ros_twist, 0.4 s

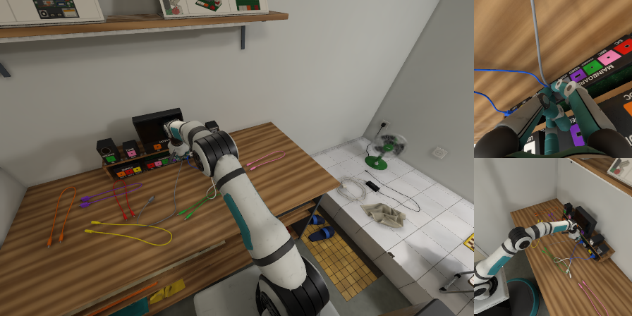R 831 132 93, 33 1 -94, 94 1 33, 27, tips 0 28 100, 9 -3 147, 14 12 151, -14 12 150, -9 -3 148. Base. Camera 20 154 783, 67 -30 -68, -41 -91 0

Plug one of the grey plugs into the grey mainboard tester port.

twist: {linear: {x: 0.030, y: 0.017, z: -0.097}, angular: {x: 0.00, y: 0.00, z: 0.00}}
gripper: {position: 0.012}
thumb: {thumb_x: 0.000, thumb_y: 0.000, thumb_z: 0.000}
index: {index_x: 0.000, index_y: 0.000, index_z: 0.000}
middle: {middle_x: 0.000, middle_y: 0.000, middle_z: 0.000}
ring: {ring_x: 0.000, ring_y: 0.000, ring_z: 0.000}
little: {little_x: 0.000, little_y: 0.000, little_z: 0.000}
cmd_vel: {linear: {x: 0.000, y: 0.000}, angular: {z: 0.000}}
